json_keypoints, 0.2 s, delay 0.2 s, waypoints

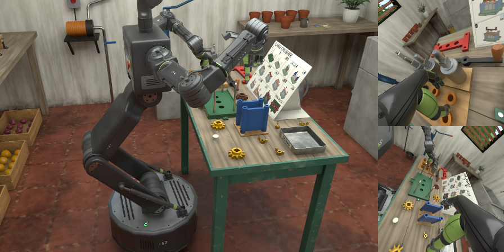R 347 -364 1117, -1 -1 -100, 45 89 -1, 96, tips 15 -12 123, 24 105 124, 6 106 125, -10 41 66, -22 39 60. L 404 256 880, -1 0 -100, -80 -61 1, 48, tips 15 -16 124, 24 -78 125, 6 -79 125, -10 -40 66, -22 -39 60. Base. Camera -232 -1501 1615, 25 83 -50, 96 -29 0
{"right": {"points": [348.7, -363.1, 1236.5, 321.0, -415.9, 1117.3, 373.3, -312.4, 1115.7], "thumb": [15.1, -12.3, 123.0], "index": [23.9, 105.4, 124.4], "middle": [5.9, 106.1, 125.3], "ring": [-10.1, 40.6, 66.2], "little": [-21.5, 39.0, 59.6]}, "left": {"points": [404.4, 256.1, 999.5, 376.7, 235.2, 879.7, 430.8, 276.4, 879.3], "thumb": [15.1, -15.5, 123.9], "index": [23.7, -78.3, 125.2], "middle": [5.8, -78.6, 125.1], "ring": [-9.9, -40.2, 66.1], "little": [-21.5, -39.0, 59.9]}, "base": [0.0, 0.0, 0.000]}

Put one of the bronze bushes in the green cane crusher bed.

{"right": {"points": [347.3, -363.8, 1237.2, 320.2, -416.5, 1117.8, 372.9, -313.2, 1116.6], "thumb": [14.9, -11.9, 123.1], "index": [23.1, 105.6, 124.3], "ring": [-10.2, 40.7, 66.1], "little": [-21.0, 39.3, 59.2]}, "left": {"points": [404.4, 256.1, 984.5, 376.7, 235.2, 864.7, 430.9, 276.5, 864.3], "thumb": [15.1, -14.2, 124.4], "index": [23.8, -78.3, 124.5], "middle": [5.8, -78.2, 125.4], "ring": [-10.2, -39.9, 66.3], "little": [-20.9, -39.0, 60.4]}, "base": [-0.1, 0.3, 0.000]}
